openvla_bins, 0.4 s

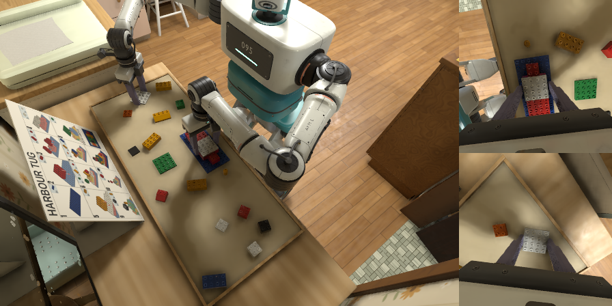R -365 -234 1078, -3 54 84, 22 -82 53, 63. L -82 -28 924, -3 54 84, -82 47 -33, 72. Base. Camera 816, 2 -54 -84

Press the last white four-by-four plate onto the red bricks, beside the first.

128 128 128 128 128 128 105 128 124 121 128 128 128 143 128 128 128
